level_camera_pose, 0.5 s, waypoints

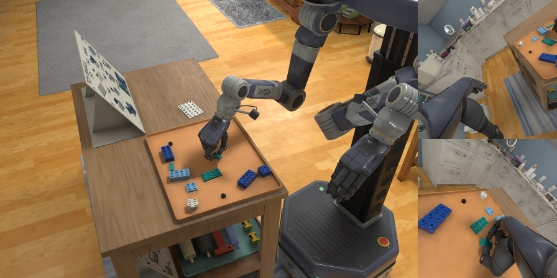R -17 889 935, 0 100 0, -70 0 -71, 4, tips 18 33 107, 19 59 108, 6 45 63, -10 43 56, -22 42 51. L 317 740 673, 0 100 0, 85 0 53, 96, tips 15 12 123, 21 -106 124, 4 -106 125, -13 -107 122, -28 -104 102. Camera 920, -3 65 76, 100 5 0
R496722484500600500430500429004t500500500i500500500m500500500r500500500l500500500 L579685418500600500585500553096t500500500i500500500m500500500r500500500l500500500

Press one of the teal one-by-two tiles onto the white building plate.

R479722525504600496420501441000t500507496i501492495m500499501r500500501
